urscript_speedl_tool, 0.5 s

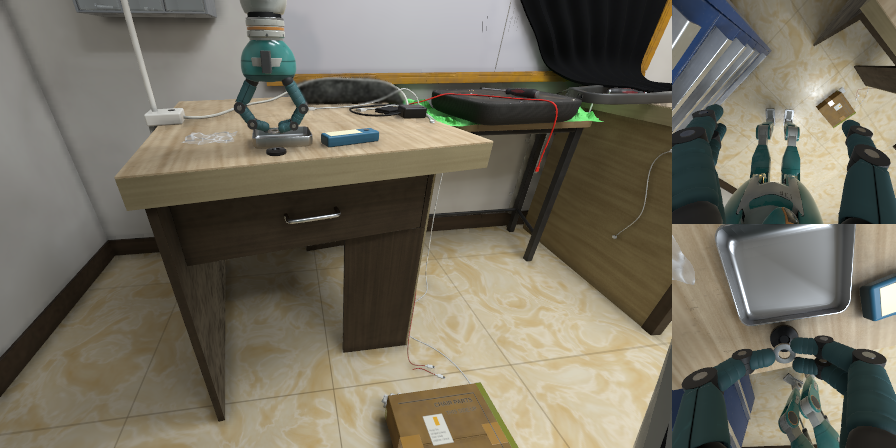R -114 138 581, -1 100 1, 100 1 10, 15, tips 0 -17 129, 12 14 130, -12 16 130. L -295 -72 158, 0 100 0, 60 0 80, 126, tips 0 75 145, 12 -74 147, -12 -74 147. Camera 177, 0 50 87, 100 0 0

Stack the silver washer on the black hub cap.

speedl(in_tool([0.001, 0.001, 0.044, 0.00, 0.00, 0.00]), a=5) # right
rq_move(254) # right
set_thumb([0.000, 0.000, 0.000]) # right
set_index([0.000, 0.000, 0.000]) # right
set_middle([0.000, 0.000, 0.000]) # right
speedl(in_tool([0.000, 0.000, 0.000, 0.00, 0.00, 0.00]), a=5) # left
rq_move(0) # left
set_thumb([0.000, 0.000, 0.000]) # left
set_index([0.000, 0.000, 0.000]) # left
set_middle([0.000, 0.000, 0.000]) # left
